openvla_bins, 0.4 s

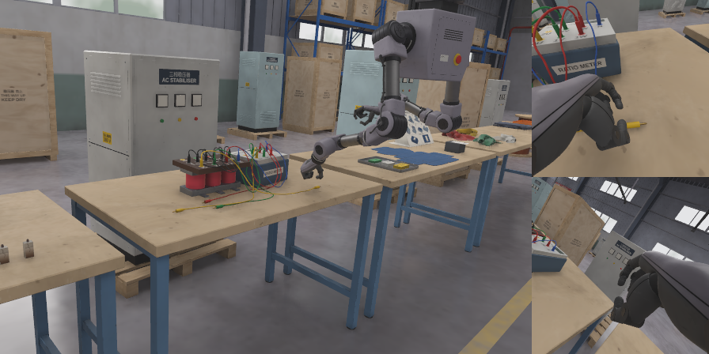R 500 -303 2316, -65 70 29, -73 -68 4, 10, tips 15 29 108, 22 64 110, 5 43 75, -11 40 66, -27 38 59. L 226 7 1978, 29 78 56, 83 9 -55, 10, tips 15 -29 109, 22 -63 109, 5 -44 74, -11 -40 66, -27 -37 59. Base. Camera 552, 7 -96 -26

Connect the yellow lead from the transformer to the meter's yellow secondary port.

128 128 128 128 128 128 26 128 128 128 128 128 128 128 128 128 128 128 128 128 128 128 137 147 131 127 128 127 26 128 128 128 128 128 128 128 128 128 128 128 128 128 128 128 128 128 128
